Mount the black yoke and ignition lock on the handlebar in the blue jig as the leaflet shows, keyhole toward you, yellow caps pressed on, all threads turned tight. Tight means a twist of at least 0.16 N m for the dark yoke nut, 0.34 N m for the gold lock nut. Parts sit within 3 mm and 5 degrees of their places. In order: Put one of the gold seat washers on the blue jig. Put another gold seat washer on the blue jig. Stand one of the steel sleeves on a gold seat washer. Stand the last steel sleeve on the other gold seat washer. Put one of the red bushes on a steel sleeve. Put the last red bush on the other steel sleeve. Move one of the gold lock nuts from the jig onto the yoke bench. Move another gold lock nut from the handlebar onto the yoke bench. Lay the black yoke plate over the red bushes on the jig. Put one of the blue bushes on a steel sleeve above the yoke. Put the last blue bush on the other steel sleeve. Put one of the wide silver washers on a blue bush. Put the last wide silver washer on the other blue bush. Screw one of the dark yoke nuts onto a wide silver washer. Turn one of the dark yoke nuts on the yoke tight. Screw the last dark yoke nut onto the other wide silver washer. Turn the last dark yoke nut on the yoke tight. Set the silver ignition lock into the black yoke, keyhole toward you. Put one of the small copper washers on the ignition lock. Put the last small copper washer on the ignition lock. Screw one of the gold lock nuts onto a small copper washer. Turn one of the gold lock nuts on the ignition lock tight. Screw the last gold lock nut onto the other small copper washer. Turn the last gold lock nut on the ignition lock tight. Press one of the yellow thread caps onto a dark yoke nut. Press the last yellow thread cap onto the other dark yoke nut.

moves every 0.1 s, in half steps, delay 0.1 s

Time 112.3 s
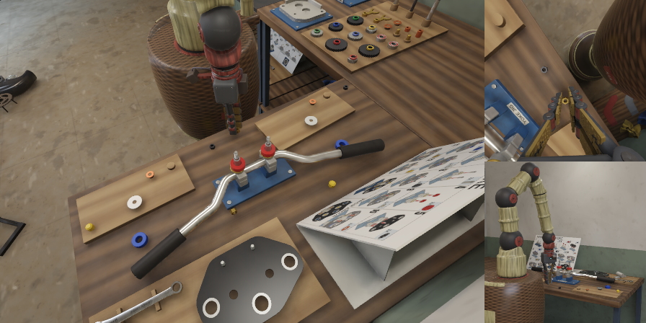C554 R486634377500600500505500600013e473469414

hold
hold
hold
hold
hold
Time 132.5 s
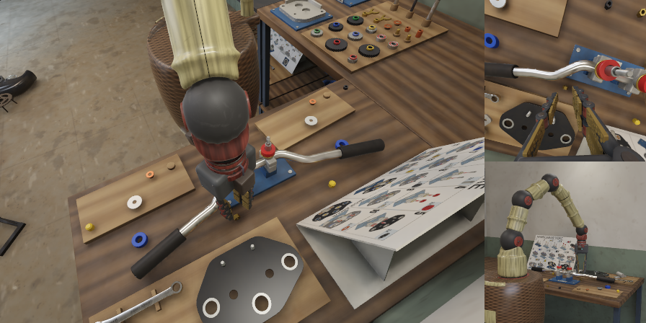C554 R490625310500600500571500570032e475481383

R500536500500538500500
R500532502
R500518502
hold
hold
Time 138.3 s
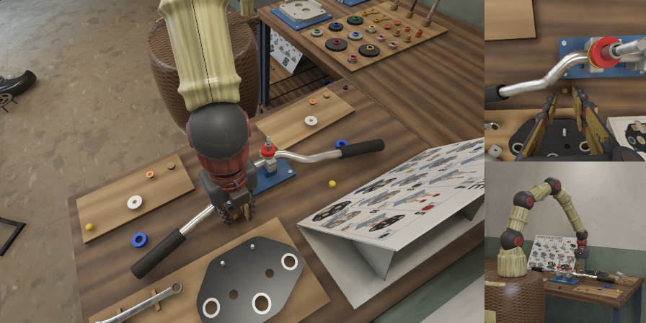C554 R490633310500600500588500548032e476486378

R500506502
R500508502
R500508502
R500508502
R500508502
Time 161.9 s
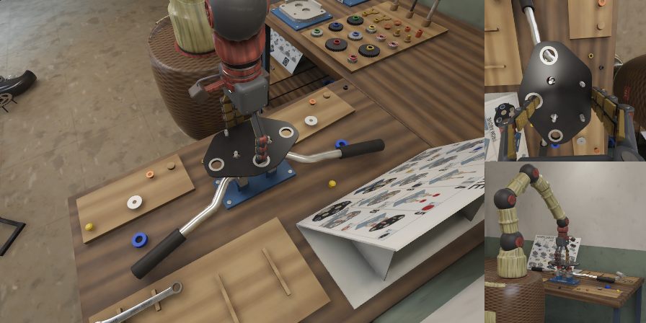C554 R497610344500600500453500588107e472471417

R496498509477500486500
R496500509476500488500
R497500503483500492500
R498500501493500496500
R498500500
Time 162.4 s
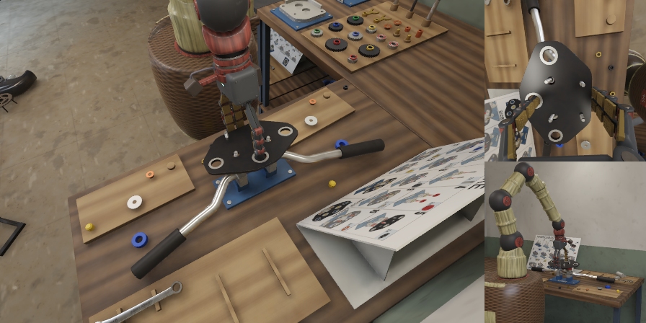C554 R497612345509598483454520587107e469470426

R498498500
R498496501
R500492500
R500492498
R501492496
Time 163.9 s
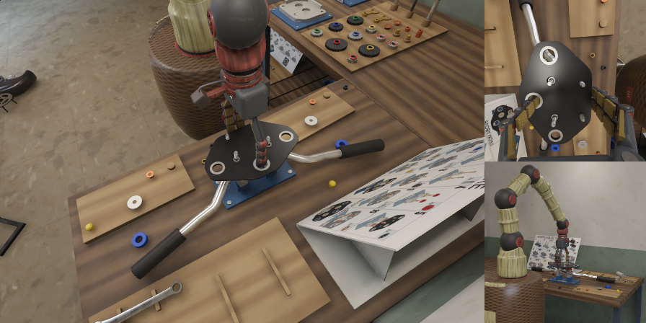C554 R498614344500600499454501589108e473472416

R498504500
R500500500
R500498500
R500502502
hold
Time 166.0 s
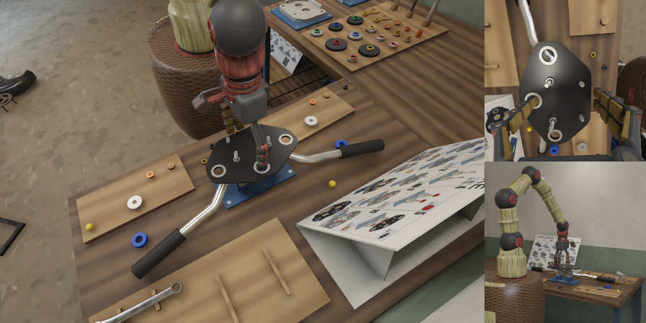C554 R497616344500600500453500588118e473473414

R500450502
R500466502
hold
R498496501
hold
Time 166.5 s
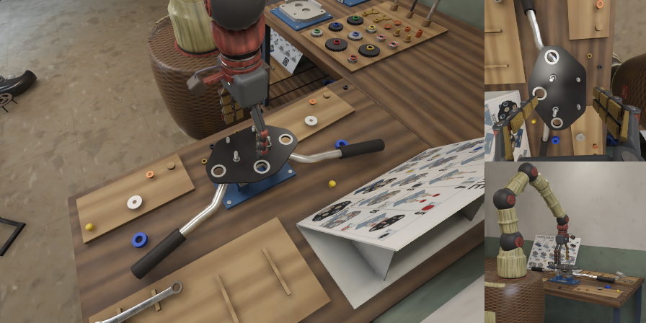C554 R498607344500600499453501588116e472469419

R498496501
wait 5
R498498501
hold
hold
R501468502500502500460
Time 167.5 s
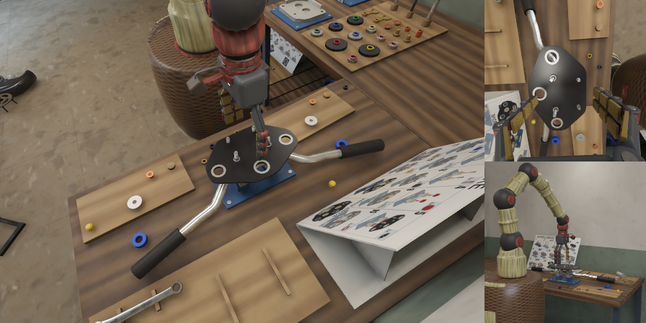C554 R497607344500600500453500588116e472469419

R511442507500510500460
R544442515500532500460
R576468527500556500500
R600494531500568500460
R603514532500572500460
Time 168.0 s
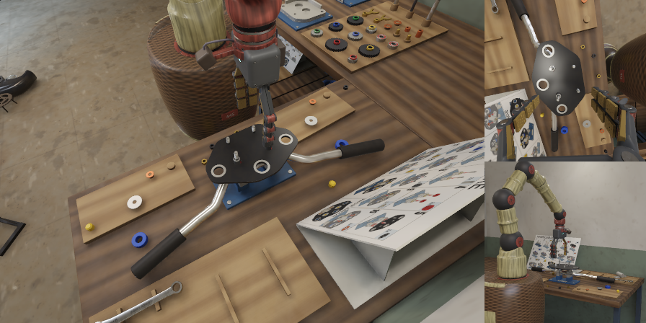C554 R506598347500600499473500596107e472466424

R603524532500572500460
R601524531500572498460
R601522533501572496500
R599524535501572496500
R597530534500570498500
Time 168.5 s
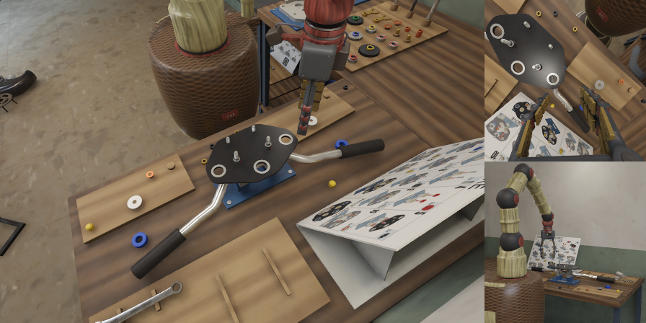C554 R533603354499600500537501593062e483469420

R595536532500568498500
R590550528499564498500
R578564525499558498500
R553580519500540498500
R530584512501522496500
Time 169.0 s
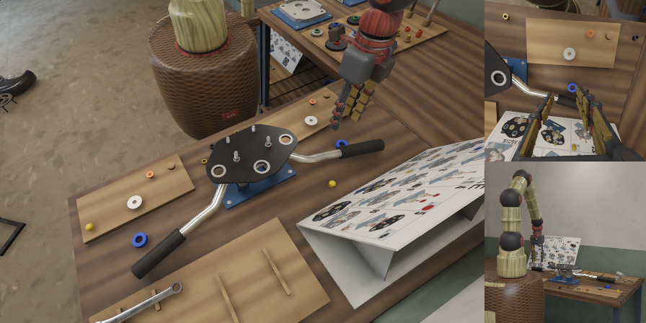C554 R557614362499600500582501557050e499477415

R509570504501510496500
R500546502
R496520501499500498500
hold
R498498501
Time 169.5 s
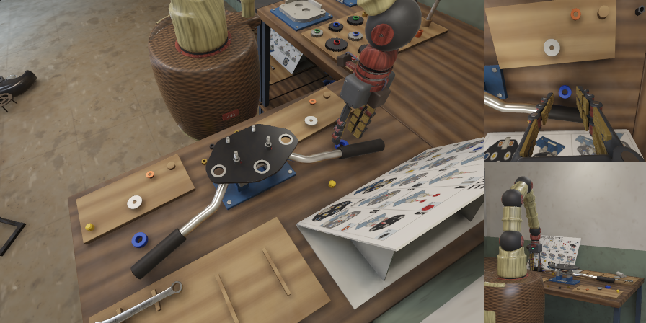C554 R561630363500600500588500548050e506484410

hold
hold
hold
hold
hold
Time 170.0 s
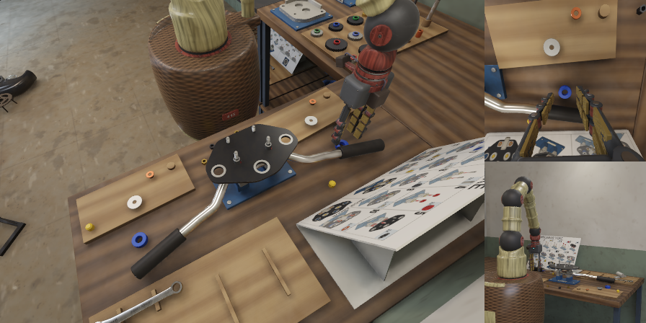C554 R561630363500600500587500548050e507484410

R498500500
R499506498
R499508498
R498508500
R498508501
R498508501
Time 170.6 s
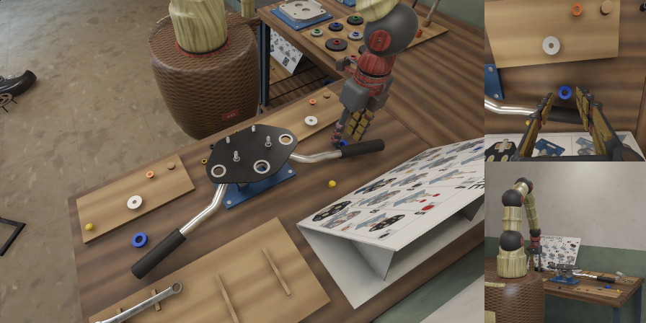C554 R561632362500600500587500548050e507486409

R498508500
R498508500
R498508501
R498508501
R498508501
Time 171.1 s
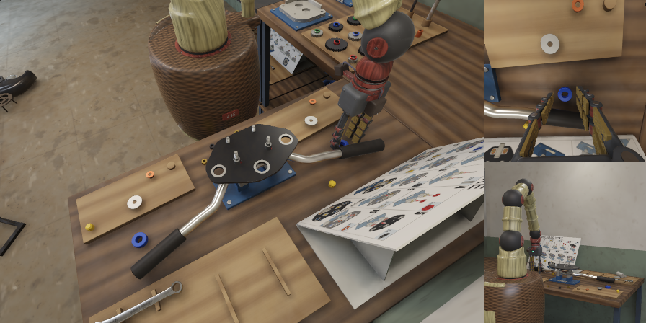C554 R561635362500600500587500548050e509487408

R498508501
R498508501
R498508501
hold
hold
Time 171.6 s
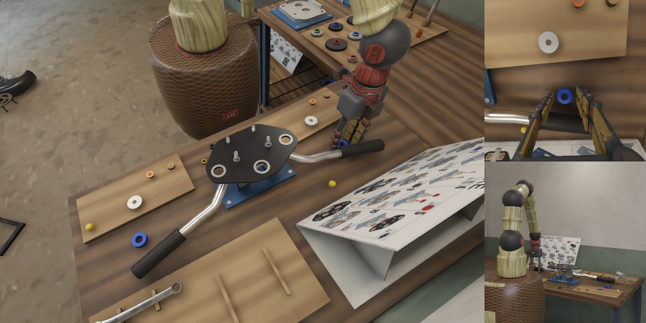C554 R561638362500600500587500548050e510489407

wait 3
R496496501500500500460
R498496501500500500460
R498496501500500500460
hold
R498498500500500500460
R498498500500500500460
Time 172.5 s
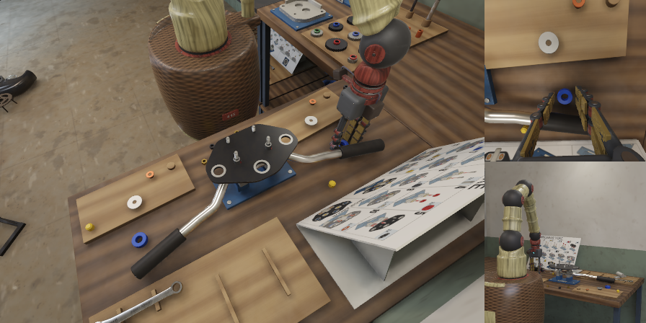C554 R561638362500600500587500548043e510489407

R498496501500500500465
R498496501
hold
hold
hold
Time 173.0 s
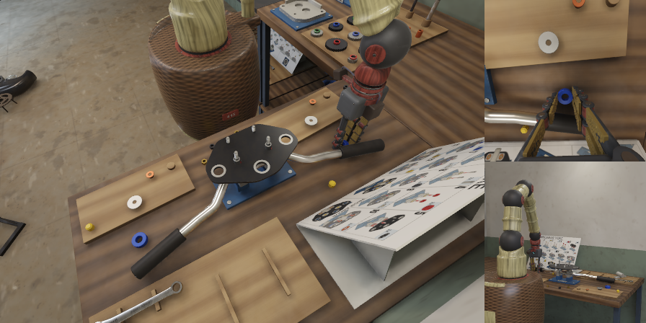C554 R561638362500600500587500548031e510489407

hold
R496480501
R496452501
R488424497
R471408491
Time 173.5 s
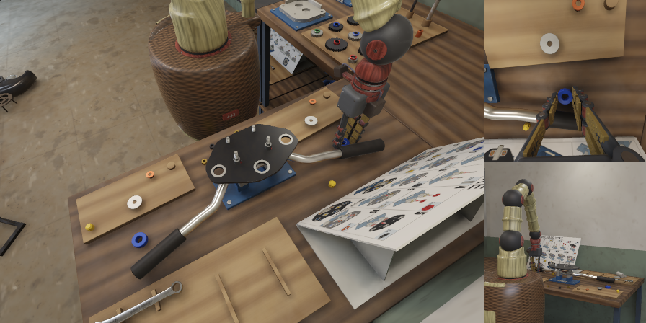C554 R561634362500600500587500548030e508487408

R451410482
R432420473
R419432470
R411442468
R407448467
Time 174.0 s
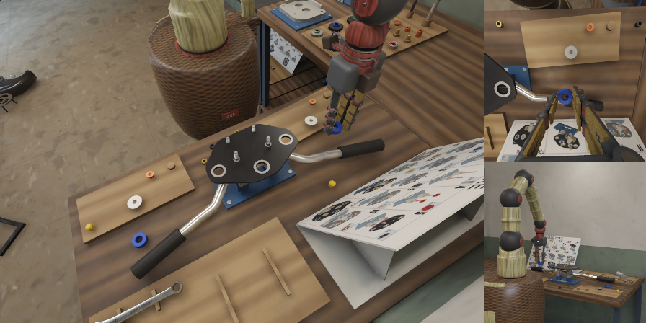C554 R548614358501600500587500549030e494475414

R403454466
R402456463
R402458463
R406460464
R410464465
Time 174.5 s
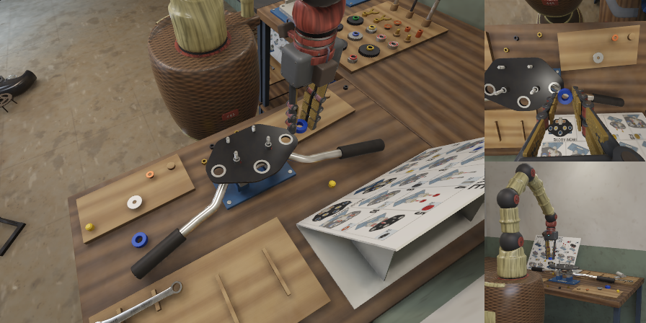C554 R524602349501600500587499549030e480469419

R426478474
R452502484
R477512494
R492508498
R498500501
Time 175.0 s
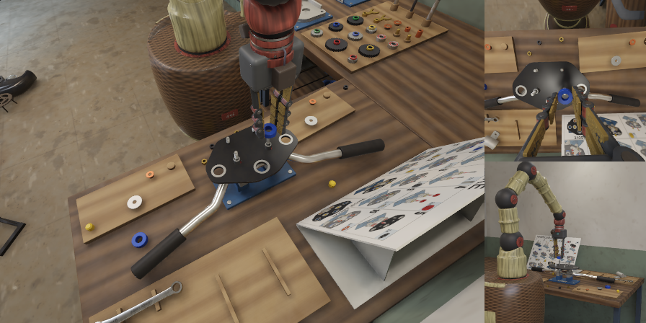C554 R509599343500600500587500549030e475467419

hold
hold
hold
hold
R498500500502500500500
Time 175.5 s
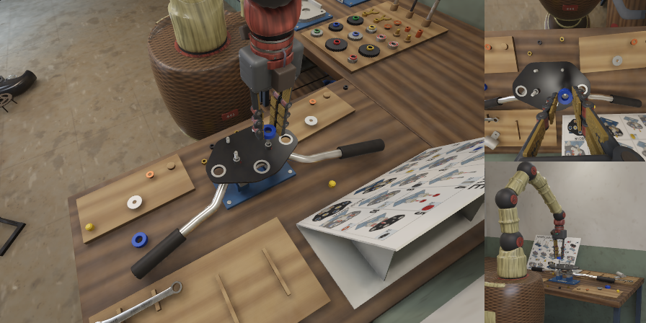C554 R509600343500600500587500549030e475467419

R499504498506500501500
R501506496507500504500
R500508498507500504500
R500508500507500504500
R498508500507500504500
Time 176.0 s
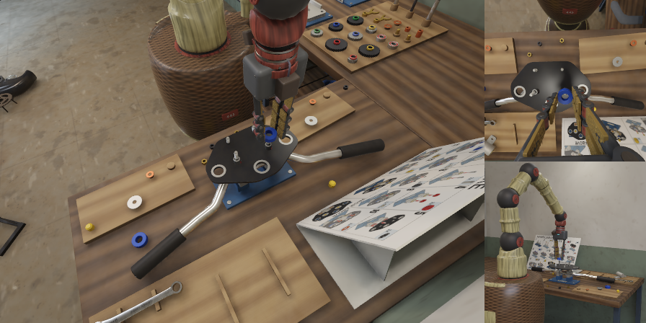C554 R510602343497600505587500549030e477469415

R498506500507500504500
R499506498507500504500
R498508500507500504500
R498508500507500504500
R498508500507500504500
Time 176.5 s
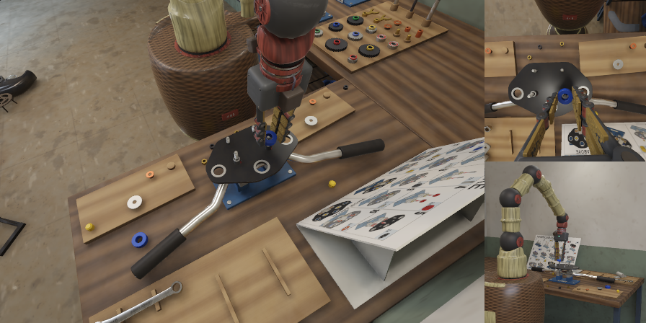C554 R510604342493599512587500549030e480471409

R498508500509500506500
R498508500
R498508500504500501500
R498508501
R498506501500500500500
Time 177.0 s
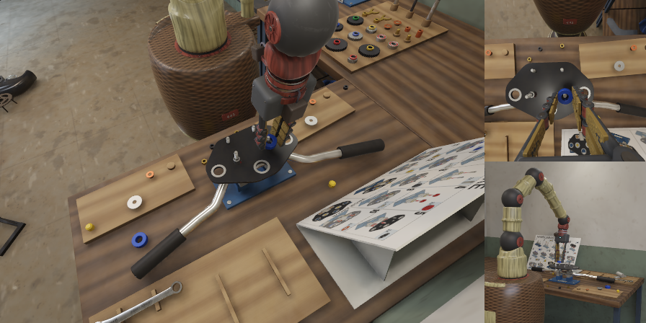C554 R510607342490598518587500549030e482474404

R498504501
R497502503
R497500505
R495498505497500497500
R495498505493500496500
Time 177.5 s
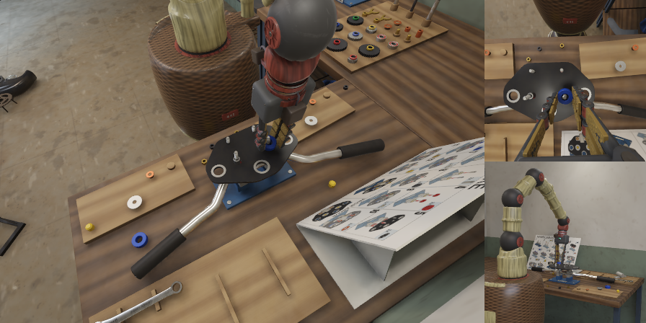C554 R510609342490598517587500549030e482474403

R495498505485500492500
R497496505480500489500
R494496507479500486500
R495500505482500489500
R498504500491500494500
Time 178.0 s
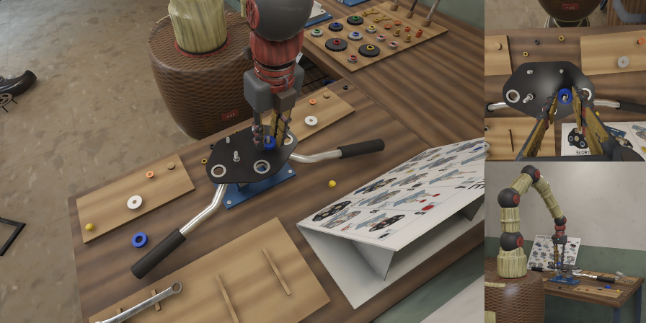C554 R509609343498600502587500549030e478471412

R500508498
R500508498
R498506501
hold
hold
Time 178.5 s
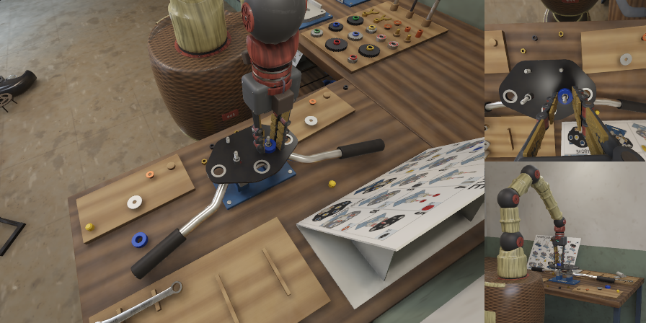C554 R510611343500600500587500549030e478471413

R498498501500500500520
hold
hold
Re499508504
hold
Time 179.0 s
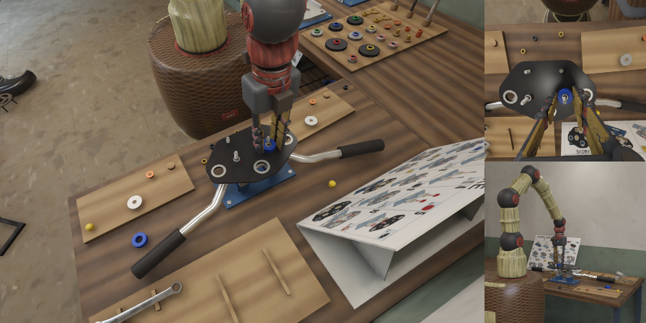C554 R509611343500600500587500549036e478471413

hold
hold
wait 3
R498496501
hold
R498482501
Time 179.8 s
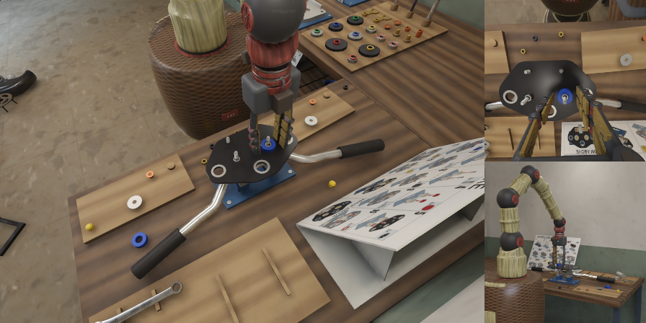C554 R509611343500600500587500549050e478472413

R498454501
R483432492
R456428477
R430444460
R412472447500500500500
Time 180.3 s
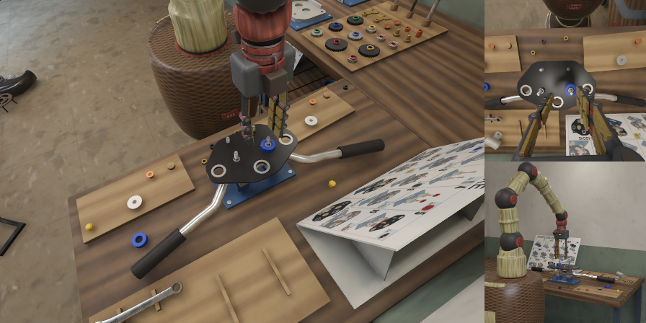C554 R504599340500600500587500549050e474468418

R405498444
R403514443
R403520443
R404522445
R404524445
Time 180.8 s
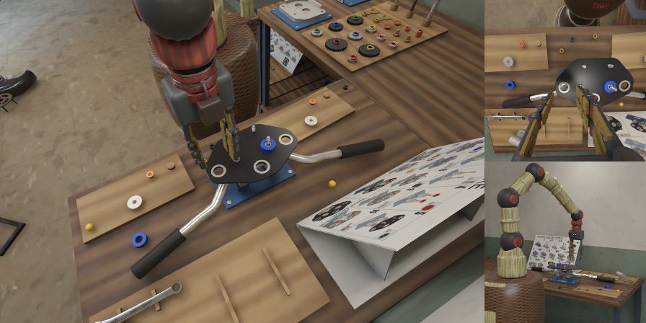C554 R480600326501600501587499549050e468469411

R404526445
R404528445
R406530446
R408532446
R410536449
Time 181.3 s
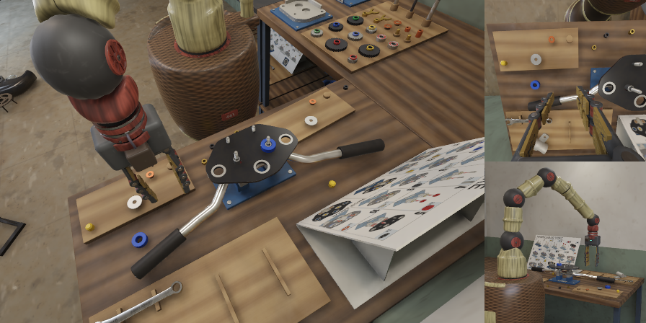C554 R456607311501600501587499549050e460475397

R413544450
R419556453
R433570463
R457582475
R478580488
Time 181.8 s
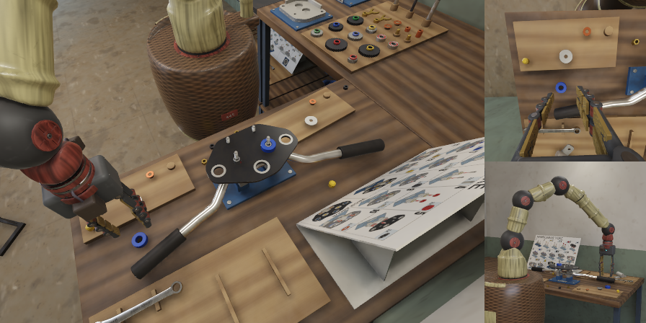C554 R435622300501600501587499549050e450486382

R494562499
R500536502
R501514502
hold
hold
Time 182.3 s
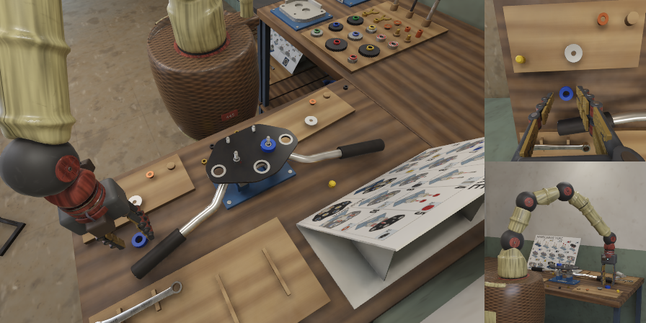C554 R433633298500600500587500549050e448494375

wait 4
R503496505
hold
hold
hold
R501498502
R503500505
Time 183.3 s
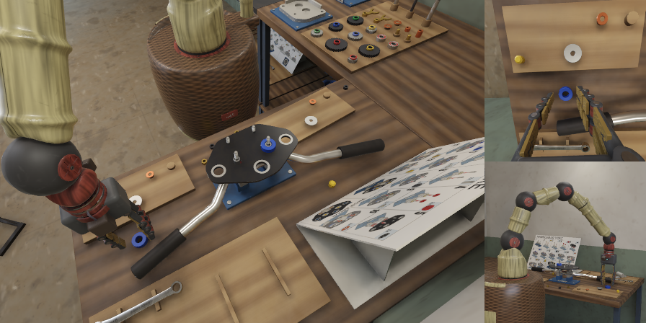C554 R433633299500600500587500549050e448494376

R505504505
R503506505
R501508504
R501508502
R501508502
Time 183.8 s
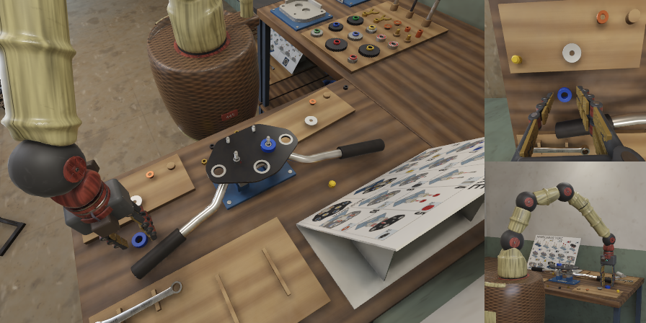C554 R434635299500600500587500549050e448495375

R501506502
R501504504
Re499516498
hold
hold
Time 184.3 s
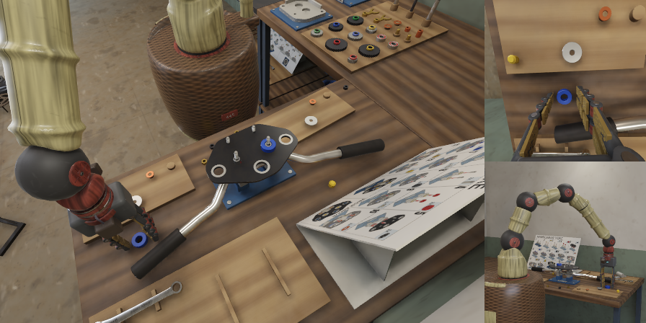C554 R434638299500600500587500549050e448497374

hold
R500496502500500500460
R500496502500500500460
R501496502500500500460
R501496502
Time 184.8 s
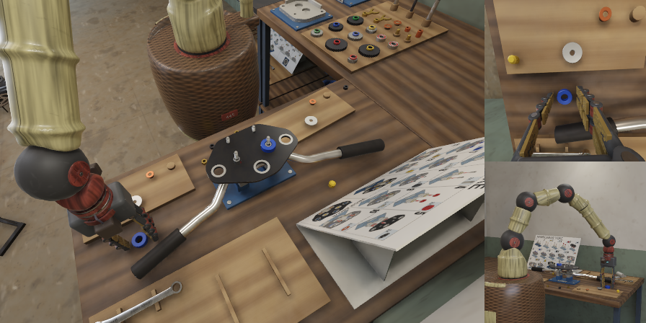C554 R434638299500600500587500549050e448497374

hold
hold
R501496502500500500460
R501496502500500500464
hold
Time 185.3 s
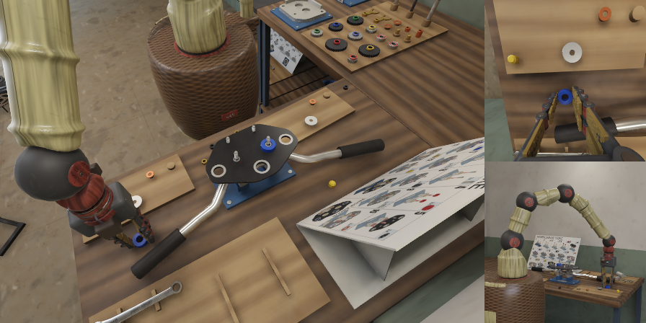C554 R434638299500600500587500549032e448497374

hold
hold
hold
R505486505
R516464512
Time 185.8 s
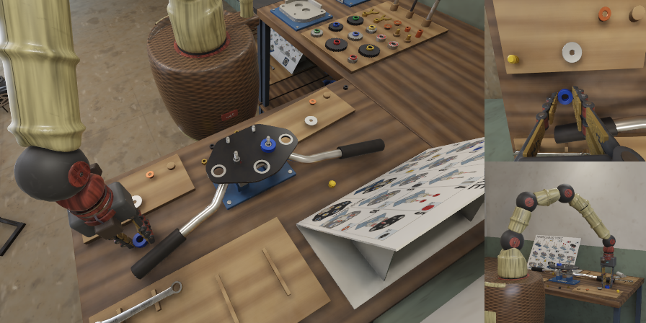C554 R434638299500600500587500549031e448497374

R535446523
R556438539
R571440546
R576440550
R576442550
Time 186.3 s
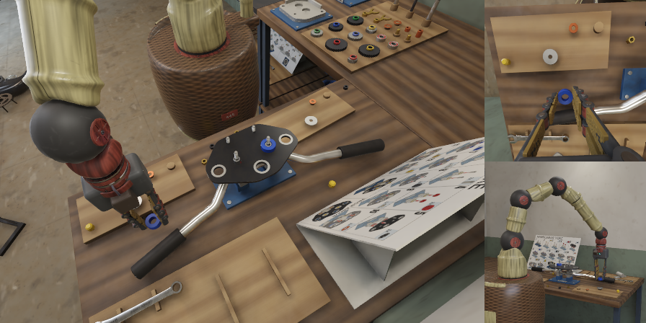C554 R447625307499600499587501549031e454487384

R574442549
R574444549
R576442550
R576442550
R577440548
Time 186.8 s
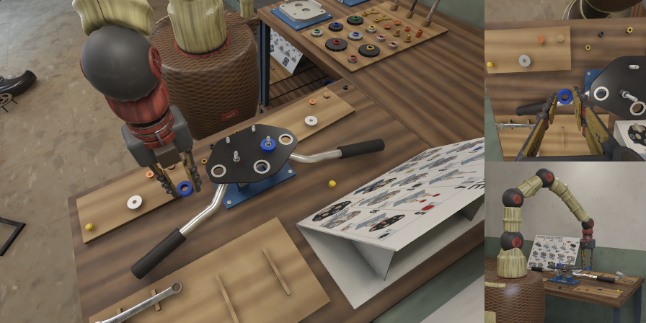C554 R466610318499600500587501549031e463476398

R576442550
R577442548
R574450549
R571466546
R557488537
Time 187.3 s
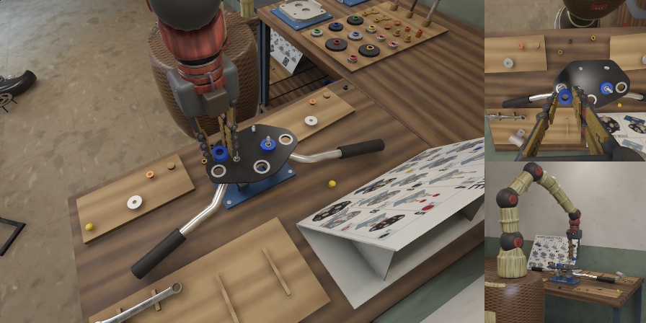C554 R486597331499600500587501549031e468468413

R530512520
R509520506500500498500
R498514501
hold
hold
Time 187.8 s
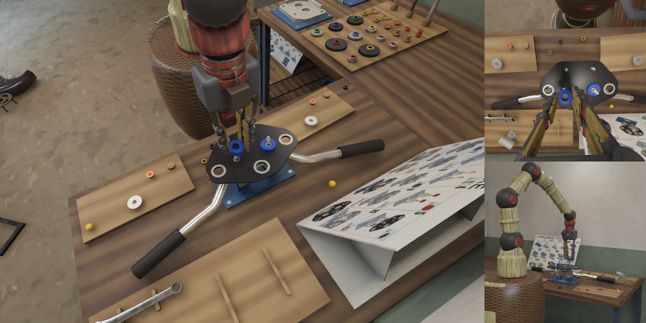C554 R492600334500600500587500549031e470468415

hold
hold
hold
hold
hold
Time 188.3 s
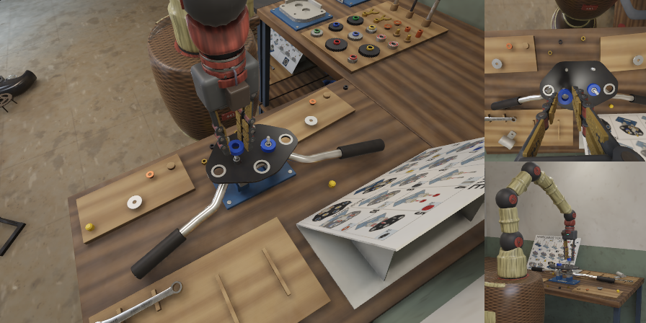C554 R492600334500600500587500549031e470468415

R496498501
hold
hold
hold
R498498500502500500500
R499502498503500503500
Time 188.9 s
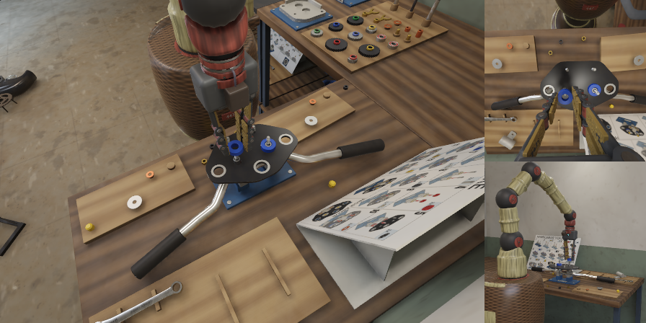C554 R491600334500600500587500549031e470468415

R499506498507500504500
R500510500509500504500
R500508498507500504500
R500508500507500506500
R500506502507500504500
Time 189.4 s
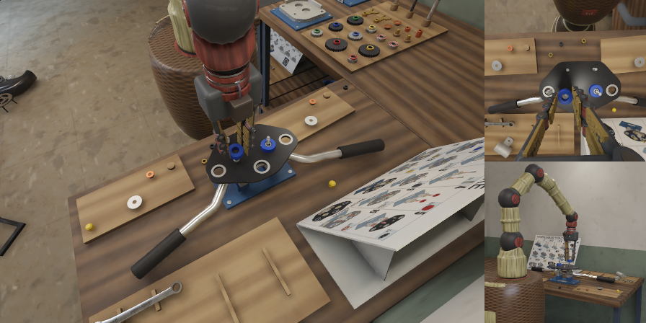C554 R492602333496600507587500549031e472470410

R500508500507500504500
R498508500507500504500
R500508500507500504500
R500508500507500504500
R500508500507500506500
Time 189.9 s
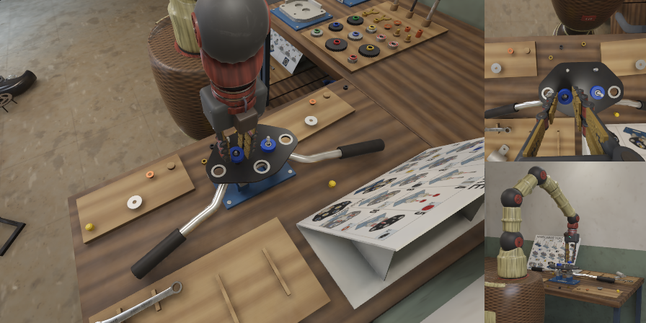C554 R492605332493599513587500549031e474472404

R498508501507500504500
R498506500
R498508501
R500506502
R499504504
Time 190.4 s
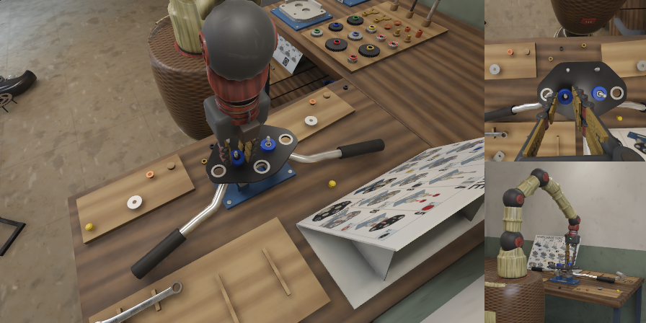C554 R492608332491598517587500549031e476475399

R497502503
hold
R497502505498500500500
R496502507493500496500
R494504509485500492500
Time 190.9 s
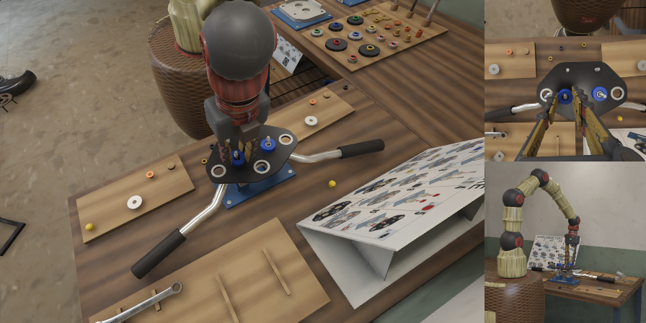C554 R492608332491598516587500549031e476475400

R494504509480500489500
R494506509478500488500
R496508507482500489500
R500504502
R500504500
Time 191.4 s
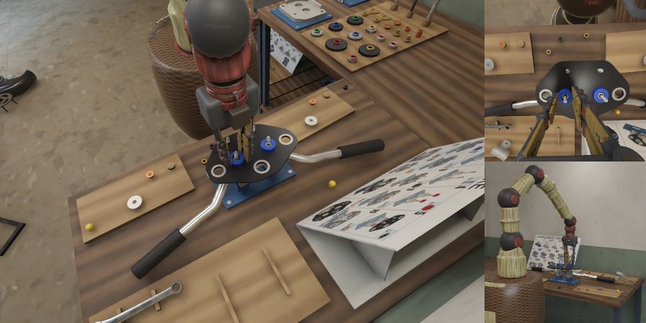C554 R491609334500600500587500549030e472471409

R498508500
R498506501
R497502503
hold
hold
